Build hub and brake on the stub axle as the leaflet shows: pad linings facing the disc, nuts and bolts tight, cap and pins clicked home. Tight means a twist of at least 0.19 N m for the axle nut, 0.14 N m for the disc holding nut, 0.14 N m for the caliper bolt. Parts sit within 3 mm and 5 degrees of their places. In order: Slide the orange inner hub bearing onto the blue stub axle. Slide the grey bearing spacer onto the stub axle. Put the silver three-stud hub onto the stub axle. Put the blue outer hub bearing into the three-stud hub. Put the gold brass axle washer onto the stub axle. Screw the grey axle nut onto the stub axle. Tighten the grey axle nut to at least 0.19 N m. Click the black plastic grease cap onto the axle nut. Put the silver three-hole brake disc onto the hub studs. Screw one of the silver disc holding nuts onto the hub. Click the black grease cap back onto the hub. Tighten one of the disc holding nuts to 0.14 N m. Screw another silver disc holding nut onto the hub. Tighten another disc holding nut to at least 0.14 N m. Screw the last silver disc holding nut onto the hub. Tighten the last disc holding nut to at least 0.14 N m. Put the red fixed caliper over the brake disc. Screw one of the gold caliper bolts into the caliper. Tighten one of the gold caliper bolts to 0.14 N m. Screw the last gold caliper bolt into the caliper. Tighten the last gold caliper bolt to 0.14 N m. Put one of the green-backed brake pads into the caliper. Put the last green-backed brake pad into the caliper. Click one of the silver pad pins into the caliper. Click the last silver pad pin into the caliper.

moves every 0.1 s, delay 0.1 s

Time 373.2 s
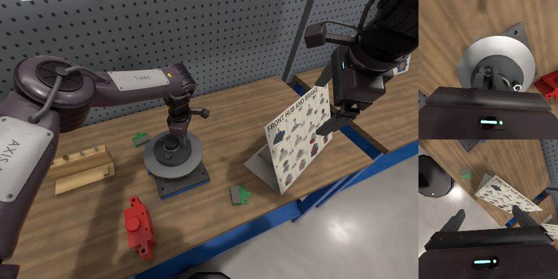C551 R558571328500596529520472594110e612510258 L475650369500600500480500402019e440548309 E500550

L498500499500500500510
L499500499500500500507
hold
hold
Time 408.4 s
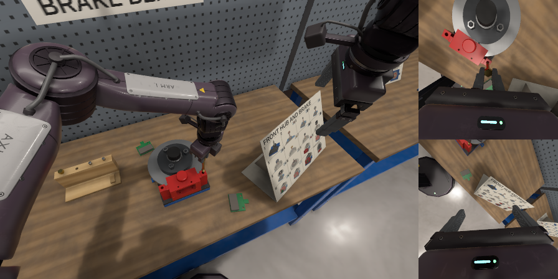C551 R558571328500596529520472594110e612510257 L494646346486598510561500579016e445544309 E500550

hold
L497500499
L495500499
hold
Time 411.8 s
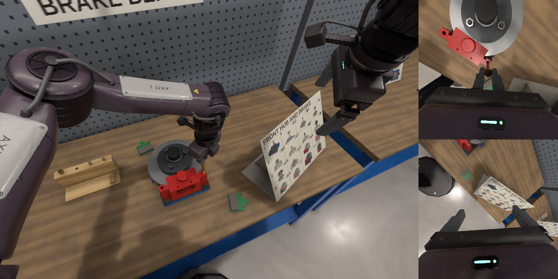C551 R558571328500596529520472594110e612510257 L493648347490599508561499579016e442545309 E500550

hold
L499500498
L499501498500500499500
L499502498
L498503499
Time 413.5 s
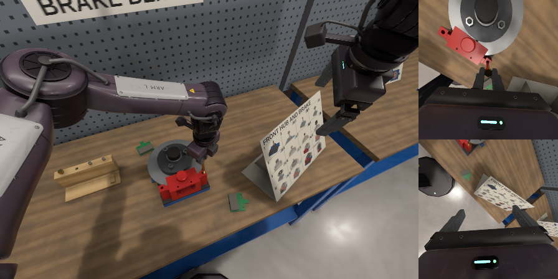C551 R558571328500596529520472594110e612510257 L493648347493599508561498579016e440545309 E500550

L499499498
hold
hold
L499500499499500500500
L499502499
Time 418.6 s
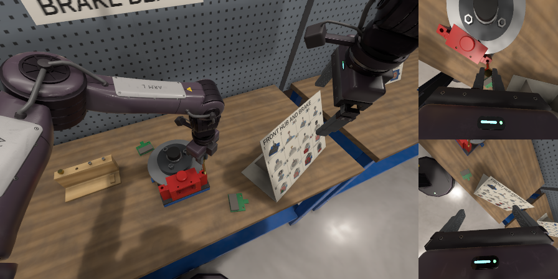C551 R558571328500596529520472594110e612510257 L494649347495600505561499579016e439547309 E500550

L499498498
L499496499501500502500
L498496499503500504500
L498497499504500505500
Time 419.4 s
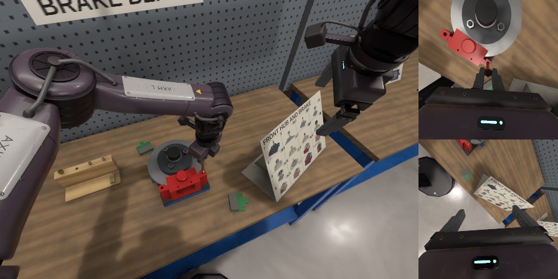C551 R558571328500596529520472594110e612510257 L493648347487599511561499579016e444545309 E500550

hold
hold
hold
L499500498
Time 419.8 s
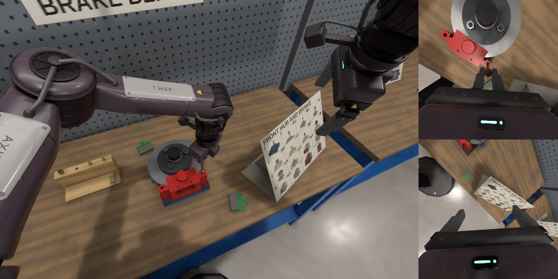C551 R558571328500596529520472594110e612510257 L493648347487599511561499579016e444545309 E500550

L499502498
L499503498
L499503499
L499503499
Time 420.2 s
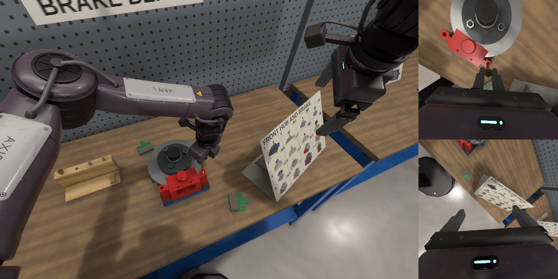C551 R558571328500596529520472594110e612510257 L493649347487599511561499579016e444546309 E500550

L498503499
hold
hold
hold
L499506499
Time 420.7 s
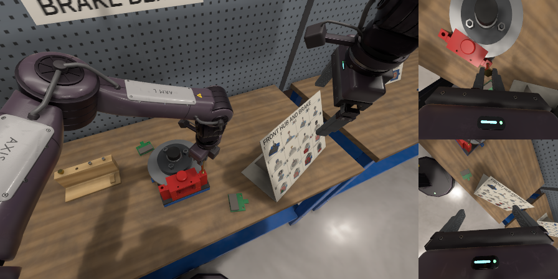C551 R558571328500596529520472594110e612510257 L493650347487599511561499579016e444547309 E500550

L499515499
L499522499
L499525499
L499525499
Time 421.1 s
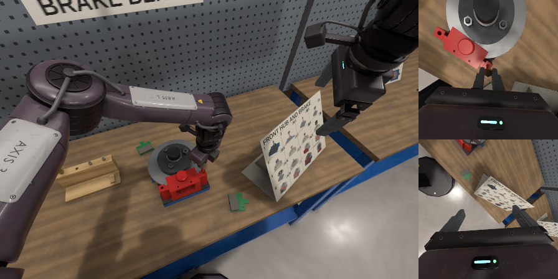C551 R558571328500596529520472594110e612510257 L493658347487599511561500579016e446553309 E500550

L499522499
L499514499
L499508499
L498506499
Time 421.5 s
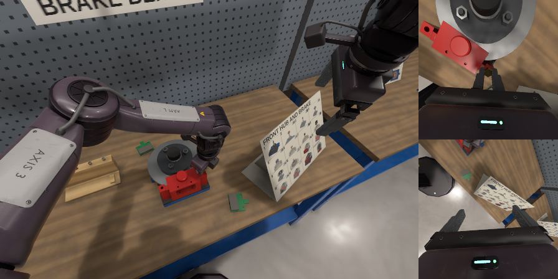C551 R558571328500596529520472594110e612509257 L493666347487599511561500579016e448558309 E500550

L498506498
hold
hold
hold
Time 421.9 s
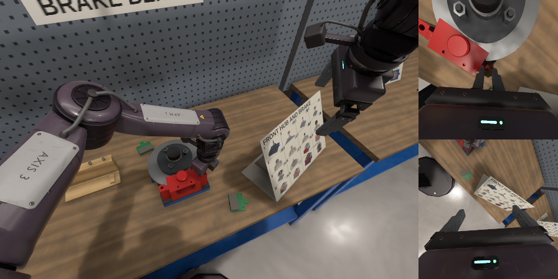C551 R558571328500596529520472594110e612509257 L493668347487599511561499579017e448559309 E500550

hold
L498499499501499500510
hold
hold
hold
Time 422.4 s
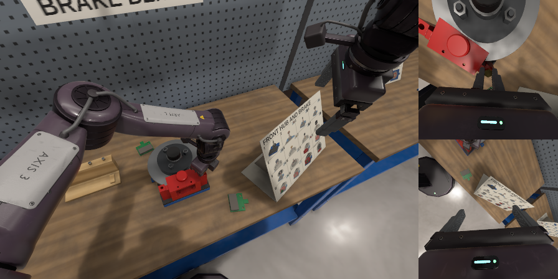C551 R558571328500596529520472594110e612509257 L493668347487599511560499580016e448559309 E500550

hold
hold
L500499499500493499500
L500499499501479497500
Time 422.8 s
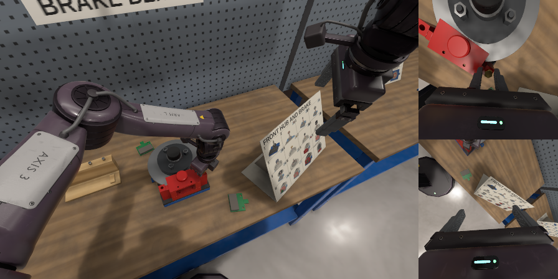C551 R558571328500596529520472594110e612509257 L493668347487598511559499581026e448559309 E500550

L499499498502465494500e495509500
L499499498503455492500
L499499498503450493500
L498500498502448493500
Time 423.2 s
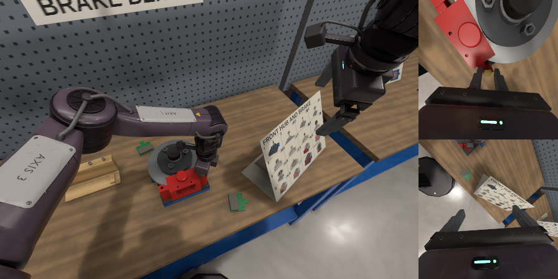C551 R558571328500596529520472594110e612510257 L493668347490599508506493600026e443564308 E500550

L499499499501447493500
L499499499500447494500e495513497
L500499498500448495500
L499499499499448495500
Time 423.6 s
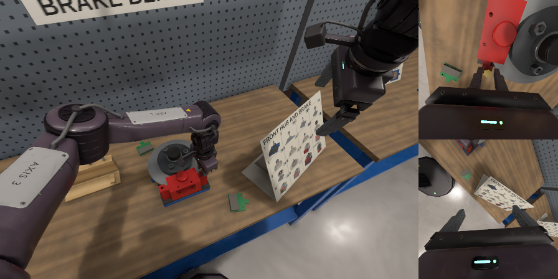C551 R558571328500596529520472594110e612510257 L493668347495600503431494572026e439570307 E500550

L499500498499453496500
L498499498499462497500
L499499499499475498500
L499499499499489499500
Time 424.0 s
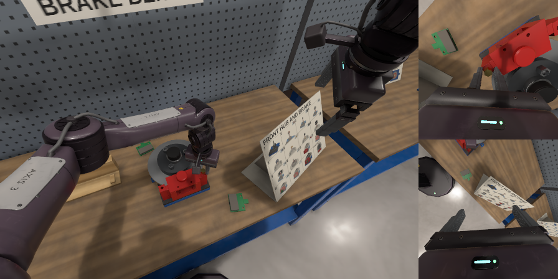C551 R558571328500596529520472594110e612510257 L493668347500600500401500516026e437575306 E500550

hold
hold
hold
L499500498
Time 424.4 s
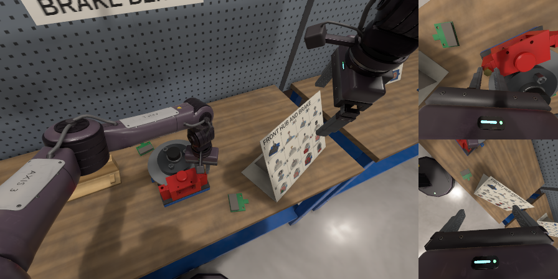C551 R558571328500596529520472594110e612510257 L493668347500600499401500511026e437575306 E500550

L499500498500500500474
hold
hold
hold
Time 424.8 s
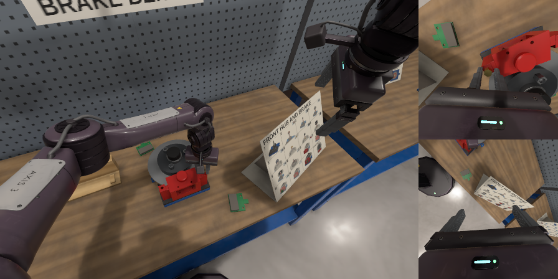C551 R558571328500596529520472594110e612510257 L494668347500600499401500511021e437576305 E500550

hold
hold
L499499498501504500500
L499499498501524500500e503491503
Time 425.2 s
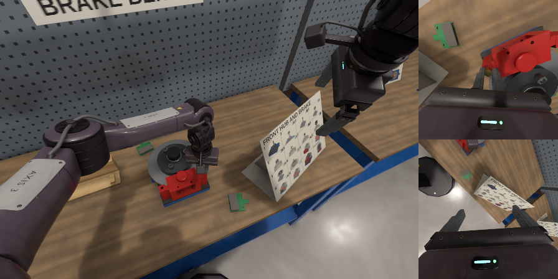C551 R558571328500596529520472594110e612510257 L494668347500600500401500514016e437575305 E500550

L499499498500545500500
L499499498500553500500
L499499498500555500500
L499499498500556500500
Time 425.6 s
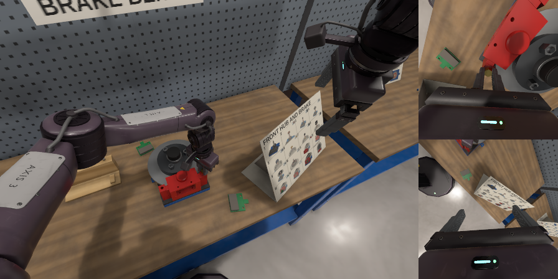C551 R558571328500596529520472594110e612510257 L494668346500600500437500578016e438570307 E500550

L499499498500556500500e507484503
L499499499500555500500
L499499499500555500500
L499499499500556500500
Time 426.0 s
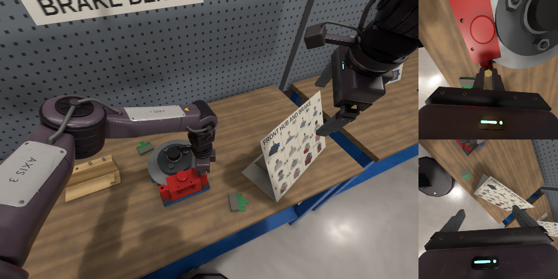C551 R558571328500596529520471594110e612510258 L494668347500600500517500599016e441564309 E500550

L499499499500556500500e511484502
L499499499500555499500
L499499499500555500500
L499499499500555500500e508493500
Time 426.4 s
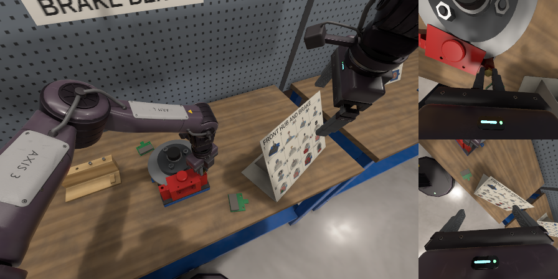C551 R558571328500596529520472594110e612510258 L494669347500600500585500552016e444557309 E500550

L499499499500555499500e503498500
L499499499500555499500e502502501
L499499499500556500500e503503500
L499499499501556499500e501501501
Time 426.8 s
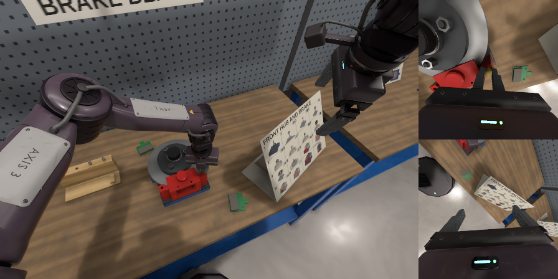C551 R558571328500596529520472594110e612510257 L494668346500600499595500470016e445556309 E500550

L499499499500555499500e502499499
L499499499500556500500e503501499
L499499499500556500500e503503500
L499499499500555499500e501503501
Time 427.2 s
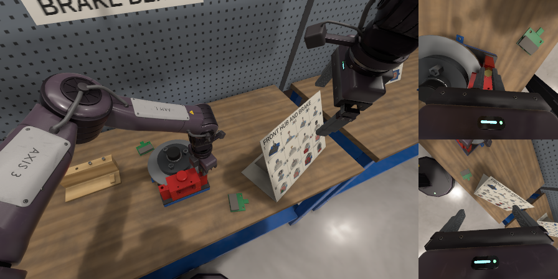C551 R558571328500596529520472594110e612510257 L494669346500600500541500409016e445556309 E500550

L499499499500555499500e501502500
L499499499500556500500e503503500
L499499499500556500500
L500499499500556499500
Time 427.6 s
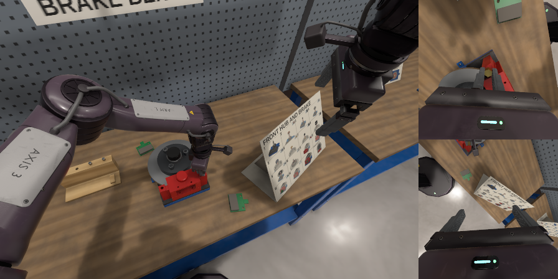C551 R558571328500596529520472594110e612510257 L494669347500600500458500409016e445555309 E500550

L500499498500552499500
L499499498500532500500
L499499498500511500500
hold
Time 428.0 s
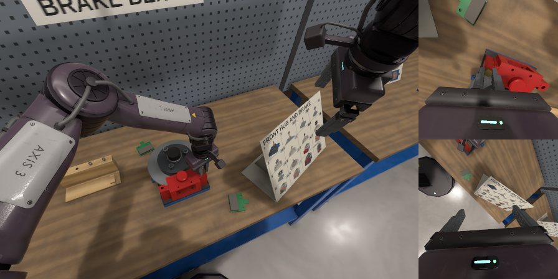C551 R558571328500596529520472594110e612510257 L494669346500600500420500440016e448551309 E500550

hold
hold
hold
hold
hold
L499499498500500500510
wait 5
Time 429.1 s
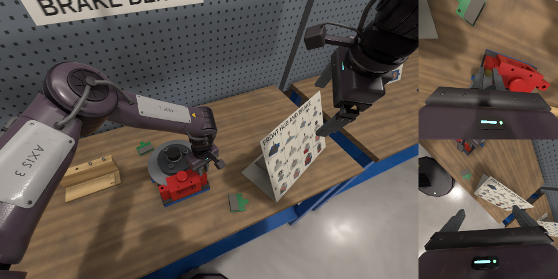C551 R558571328500596529520472594110e612510257 L494669346500600499420500440026e448551309 E500550

L499499499500487500500
L499499499500464500500
L498499499500448500500
L498499499500443500500
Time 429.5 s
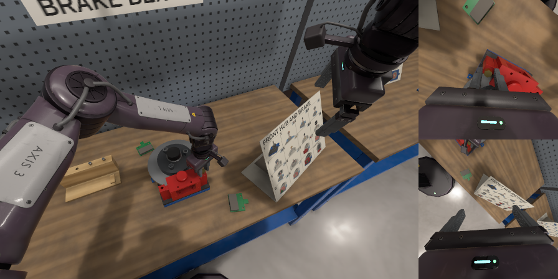C551 R558571328500596529520472594110e612510258 L494669346500600499446499416026e445555309 E500550

L498500499500443500500
L499500499500443500500
L499499499500443500500
L499499498500443501500
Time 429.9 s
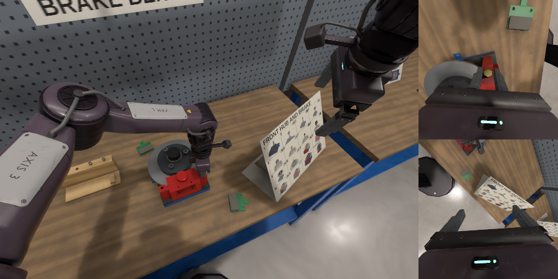C551 R558571328500596529520472594110e612510257 L494669346500600499530499405026e441562309 E500550

L498499498500443501500
L499499498500443500500
L499499499501443500500
L499500499500443500500
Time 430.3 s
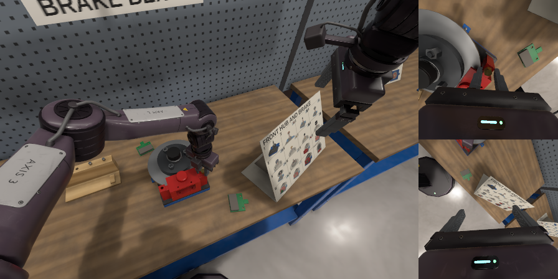C551 R558571328500596529520472594110e612510257 L494669346500600499593500462026e438569307 E500550

L499500499500444500500
L499499499500444501500
L499499499500443500500
L499500498500443500500e501509498
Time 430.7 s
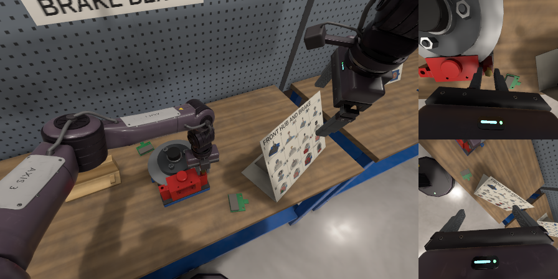C551 R558571328500596529520472594110e612510257 L494669346500600500589500546026e437575305 E500550

L498500498500443500500e502503500
L499499499500443500500e503501500
L499498499500443500500e504501500
L500499498500443500500e503500500
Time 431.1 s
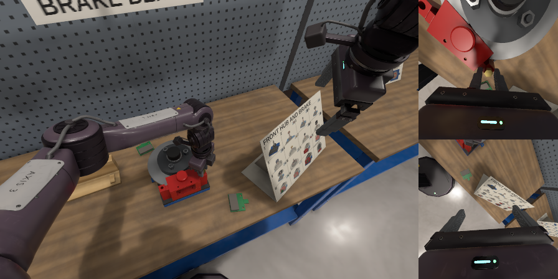C551 R558571328500596529520472594110e612510257 L493669346500600500522500598026e437576305 E500550

L500499498500443500500e504499501
L499499499500443500500e503500500
L499499499500443500500e503500500
L498500498500443500500e502500500
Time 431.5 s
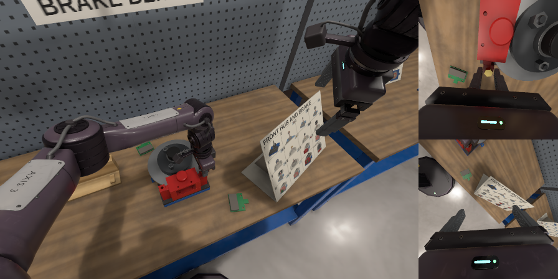C551 R558571328500596529520472594110e612510257 L494668346500600500439500579026e437576305 E500550

L499499498500456500474e503498501
L499499499500479500500
L499499499
hold
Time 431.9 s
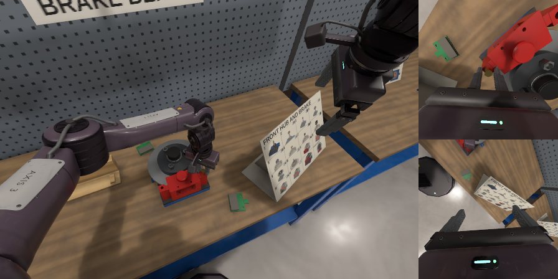C551 R558571328500596529520472594110e612510257 L494668346500600500408500539025e437575305 E500550

hold
hold
L499499498500513500500
L499499498500535500500
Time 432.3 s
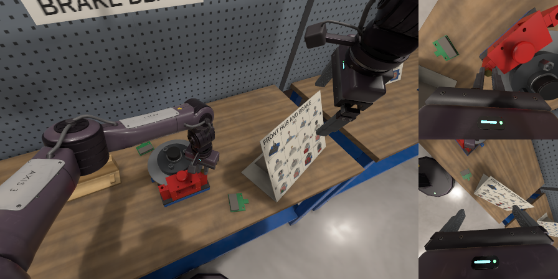C551 R558571328500596529520472594110e612510257 L494668346500600500409500542016e437575306 E500550

L499499498500549499500
L499499498500554500500e505485504
L499499498500554500500
L499499498500555500500
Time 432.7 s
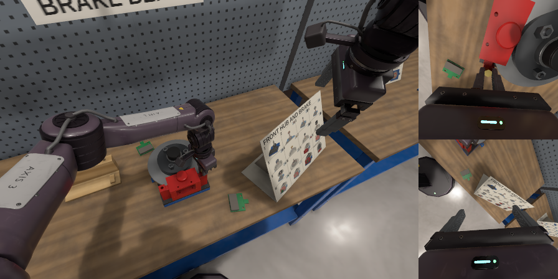C551 R558571328500596529520472594110e612510257 L494668346500600500461500592016e438570307 E500550

L499499498500555500500
L499499498500555500500
L499499498500554500500e510485503
L499499498500554500500
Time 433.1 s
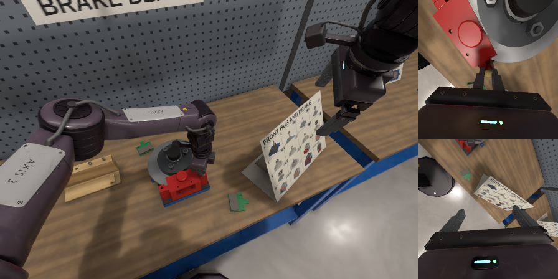C551 R558571328500596529520472594110e612510257 L494668346500600500542500591016e440563308 E500550

L499500498500555500500
L499500498500554500500
L499500497500554500500
L499500497500555500500
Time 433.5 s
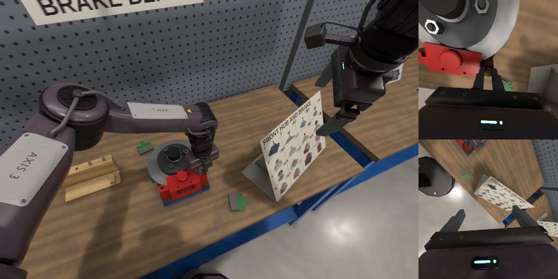C551 R558571328500596529520472594110e612510257 L494669347500600500595500530016e443557309 E500550

L499500497500555500500e506496500
L499500497500554500500e503502500
L499500497500554499500e501502500
L499500497500555499500e501502500
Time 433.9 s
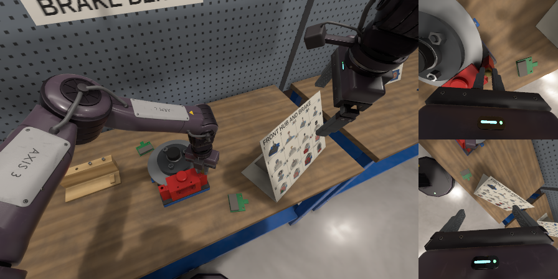C551 R558571328500596529520472594110e612510257 L494669346500600500586500449016e444555309 E500550

L499500497500555500500e502504500
L499500498500554500500e503504500
L499500498500554500500e503504500
L498500498500554500500e503502500
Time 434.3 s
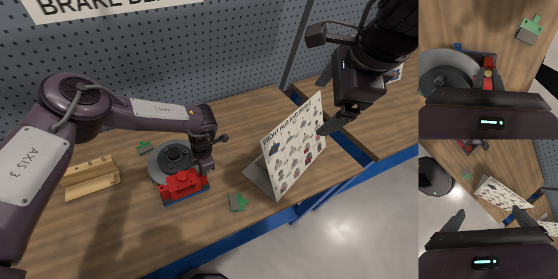C551 R558571328500596529520471594110e612509257 L494669346500600500520500402016e444556309 E500550

L498500498500555500500e505499501
L499500498500555500500
L499500498500554500500
L499500498500554500500
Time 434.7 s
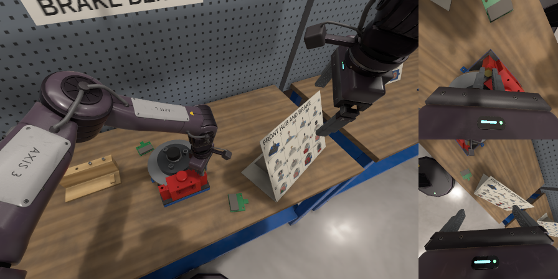C551 R558571328500596529520472594110e612510257 L494669346500600500441500419016e447552309 E500550

L499500498500542500500
L499499498500520500500
hold
hold
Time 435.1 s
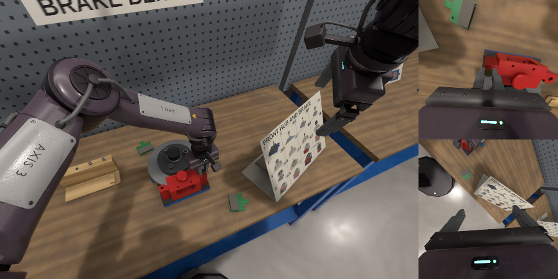C551 R558571328500596529520472594110e612510257 L494669346500600500410500457016e449549309 E500550

hold
L499499498500500500510
hold
hold
hold
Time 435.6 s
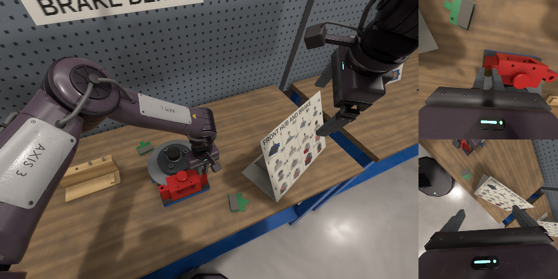C551 R558571328500596529520472594110e612510257 L494669346500600500410500457016e450549309 E500550

hold
hold
L498500500500487500500
L498500500500463500500
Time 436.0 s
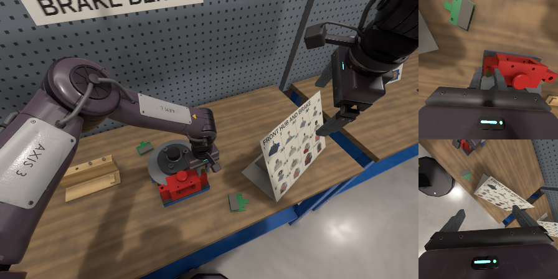C551 R558571328500596529520471594110e612510258 L494669346500600500411500455026e449550309 E500550

L499499499500448500500
L499499498500444500500
L499499499500443500500
L499499499500443500500
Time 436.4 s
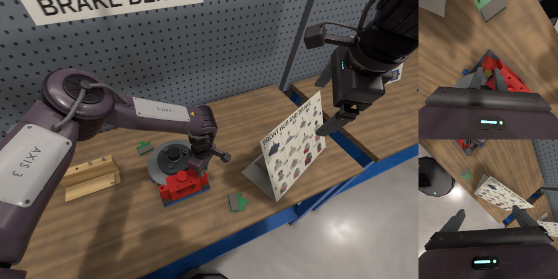C551 R558571328500596529520472594110e612510257 L494669346500600499468499405026e444557309 E500550

L499499498500443500500
L499500499500443500500
L499500499500443500500
L498499499500443500500
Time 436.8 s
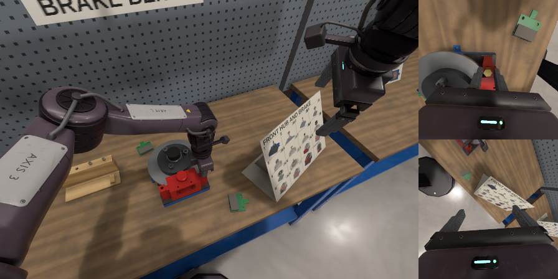C551 R558571328500596529520472594110e612510257 L494669346500600499552499415026e440564308 E500550

L499499498500443500500
L499499498500444501500
L499499499500444501500
L499500499500443500500
